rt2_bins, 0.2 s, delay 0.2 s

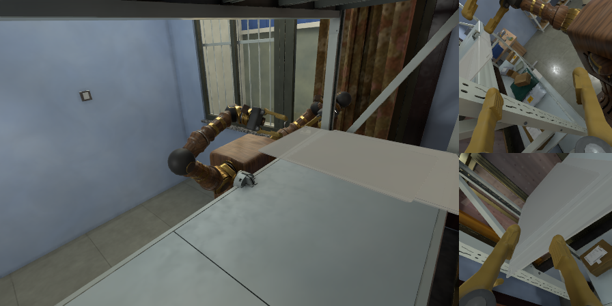R 322 -161 1345, 99 9 -12, -6 -45 -89, 44. L 329 82 1270, -23 -89 -39, -84 38 -39, 100. Camera 766 -863 1634, -65 64 -42, 73 68 -8

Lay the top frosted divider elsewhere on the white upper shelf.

0 127 127 120 153 122 117 150 128 128 128 128 128 128 0
